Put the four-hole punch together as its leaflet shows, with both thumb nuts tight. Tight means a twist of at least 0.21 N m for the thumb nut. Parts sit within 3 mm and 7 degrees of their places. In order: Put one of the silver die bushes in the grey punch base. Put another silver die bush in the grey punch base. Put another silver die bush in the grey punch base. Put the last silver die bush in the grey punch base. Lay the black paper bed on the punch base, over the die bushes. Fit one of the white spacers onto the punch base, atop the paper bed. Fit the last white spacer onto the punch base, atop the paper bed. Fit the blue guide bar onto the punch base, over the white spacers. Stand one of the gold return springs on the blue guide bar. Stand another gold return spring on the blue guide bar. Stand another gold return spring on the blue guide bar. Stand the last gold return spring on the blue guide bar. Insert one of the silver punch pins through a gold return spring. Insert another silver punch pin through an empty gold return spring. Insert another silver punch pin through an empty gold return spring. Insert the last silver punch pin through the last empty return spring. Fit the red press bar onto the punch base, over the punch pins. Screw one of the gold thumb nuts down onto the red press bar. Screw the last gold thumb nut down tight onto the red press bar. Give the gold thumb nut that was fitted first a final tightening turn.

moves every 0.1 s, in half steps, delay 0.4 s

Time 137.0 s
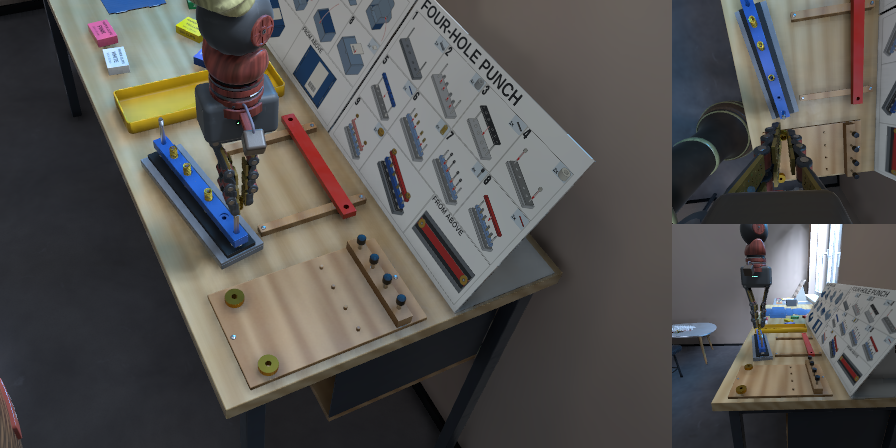C550 R482683418500600499593500537009e450523375

R499548498
R498526497
hold
R499494498
hold
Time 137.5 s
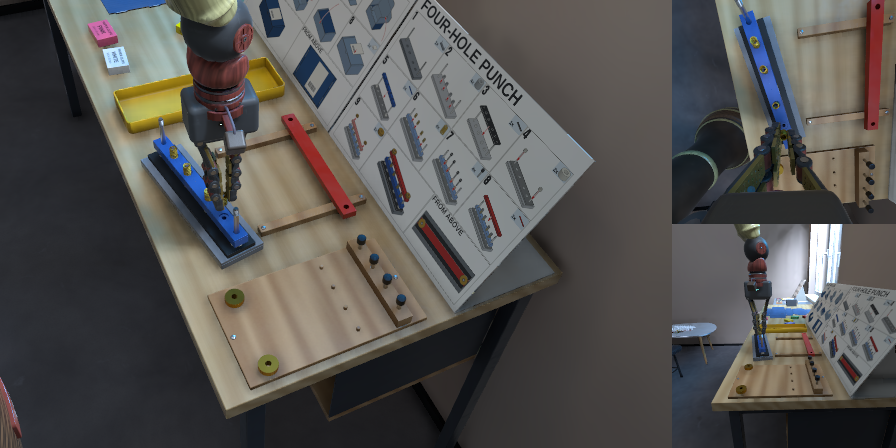C550 R478695425500600500593501537009e450534382

hold
hold
hold
hold
R499498498
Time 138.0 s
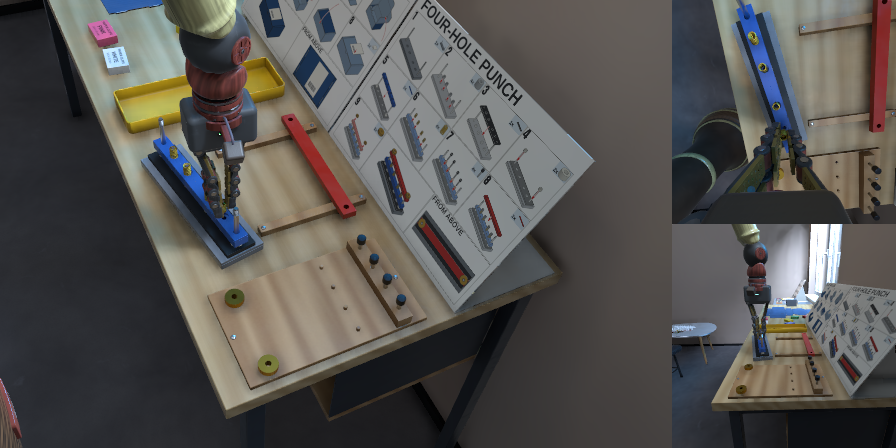C550 R477697425500600500593500537009e450535382

R499502498
R499506498
R501508497
R501508497
R500508496
R498508497
